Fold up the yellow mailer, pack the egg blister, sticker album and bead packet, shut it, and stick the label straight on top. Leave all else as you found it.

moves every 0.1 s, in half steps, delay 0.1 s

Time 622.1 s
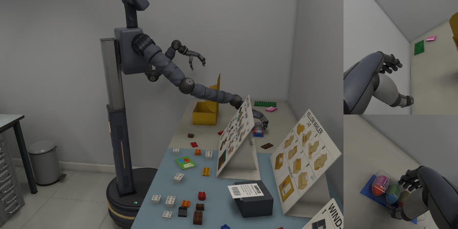C521 R624675636519598496596481478054t515511624i521580626m504580625r487580622l473584609e518604628 L544604761526597502404526493072t515496625i521409625m504409625r487409622l473407608e459622781

Rt500509499i500497499m500497499
Rt501518498i500494499m500496499r500498500
Rt501519498i500492499m500496499
Rt501519498i500491499m500494499l500498500
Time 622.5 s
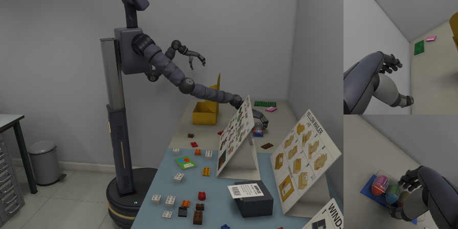C521 R624675636519598496596481478053t515512624i521580625m504580625r488580622l473579609e518604628 L544604761526597502404526493072t515496625i521409625m504409625r487409622l473407608e459622781

Rt500518498i500490499r500497499
Rm501493499
R500498500
R500488500
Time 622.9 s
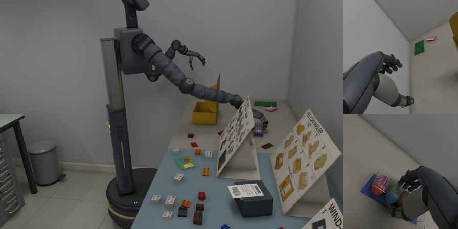C521 R624675636519598496596481479052t516512624i521579625m504579625r487579621l473578609e518604628 L544604761526597502404526493072t515496625i521409625m504409625r487409622l473407608e459622781

R500474500
R500452500
R498436501
R500432500e497480462
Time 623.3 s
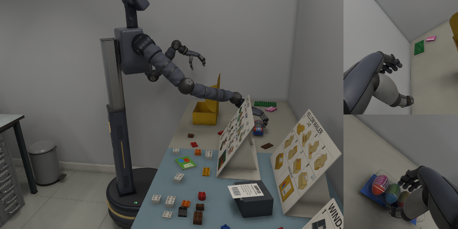C521 R624670636519598496596481478052t516512624i521579625m504579625r487579621l473578609e517603624 L544604761526597502404526493072t515496625i521409625m504409625r487409622l473407608e459622781

R500442500
R500464500t499519497i500491499m500495499l501498500
hold
hold
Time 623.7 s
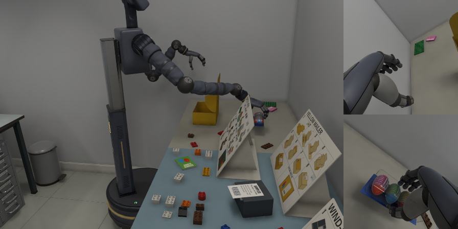C521 R624658636519598496596480478052t516512624i521579625m504579625r487579621l473578609e516600618 L544604761526597502404526493072t515496625i521409625m504409625r487409622l473407608e459622781

hold
R501466513502496499500
R500432526504494495500
R499410533505490492500
